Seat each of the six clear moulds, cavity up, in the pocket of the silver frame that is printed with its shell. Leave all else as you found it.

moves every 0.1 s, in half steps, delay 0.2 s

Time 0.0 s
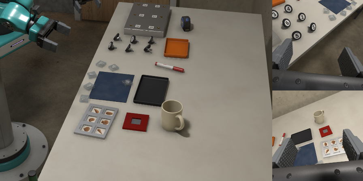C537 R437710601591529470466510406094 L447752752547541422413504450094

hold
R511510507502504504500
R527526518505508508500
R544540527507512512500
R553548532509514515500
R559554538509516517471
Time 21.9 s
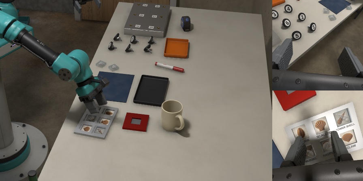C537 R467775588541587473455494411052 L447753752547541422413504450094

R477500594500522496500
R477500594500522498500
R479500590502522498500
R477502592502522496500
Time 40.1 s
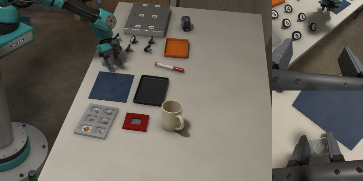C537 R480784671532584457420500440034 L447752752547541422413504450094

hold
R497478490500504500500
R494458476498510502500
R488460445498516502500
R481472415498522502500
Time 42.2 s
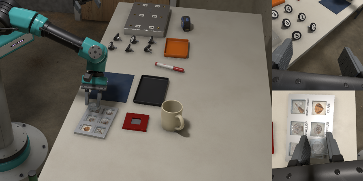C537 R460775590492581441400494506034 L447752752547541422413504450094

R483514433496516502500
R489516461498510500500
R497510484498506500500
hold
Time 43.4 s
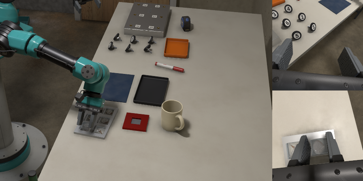C537 R455781567479579442404493526034 L447752752547541422413504450094

R498506498507500487500
R498508498507500487500
R498504498
R498502500502500498500
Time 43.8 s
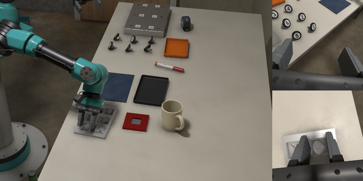C537 R455783567483582445403497526034 L447753752547541422413504450094

hold
hold
R500502500500500502510
hold
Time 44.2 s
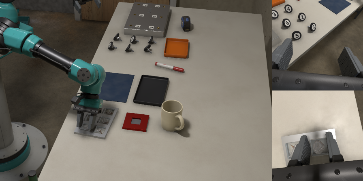C537 R455783567486583446403500526034 L447752752547541422413504450094

hold
hold
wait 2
R502474500
R502446504
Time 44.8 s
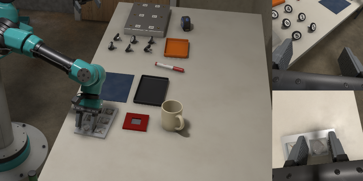C537 R455783567485583447403499526044 L447752752547541422413504450094

R505418514
R508408523500500500540
R510398531500500500540
R513404535500500500540
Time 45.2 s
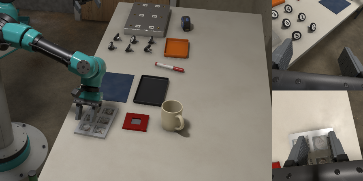C537 R456773568485583446403500526044 L447753752547541422413504450094

R512422531500500500540
R510442525
R505468514
hold
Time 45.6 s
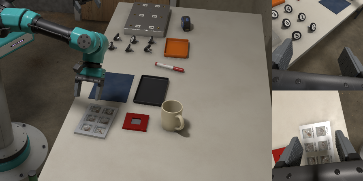C537 R458754574486583446403500526068 L447752752547541422413504450094

R500500498
hold
R500500500
hold
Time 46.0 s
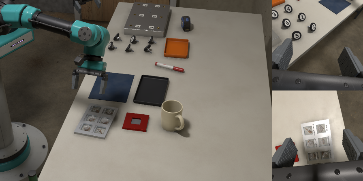C537 R459749577486583446403500526094 L447752752547541422413504450094

hold
hold
hold
hold
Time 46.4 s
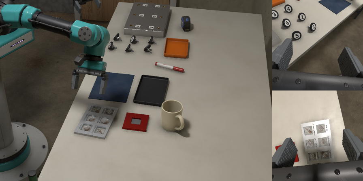C537 R459749577486583446403500526094 L447752752547541422413504450094

hold
hold
hold
hold
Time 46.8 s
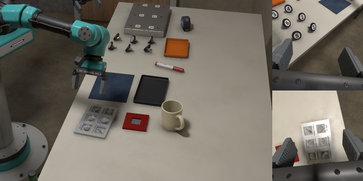C537 R459749577486583446403500526094 L447752752547541422413504450094

done
